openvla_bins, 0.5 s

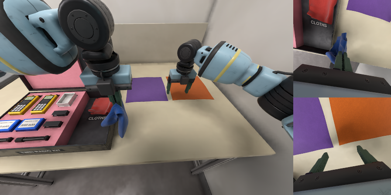R 165 -35 525, 0 70 71, 100 -4 4, 90. L -95 18 318, 0 70 71, 100 -5 4, 3. Base. Head 0 45. Camera 421, 0 -71 -71

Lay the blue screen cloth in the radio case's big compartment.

128 128 128 128 128 128 209 77 128 126 128 128 128 11 128 128 128 128 128
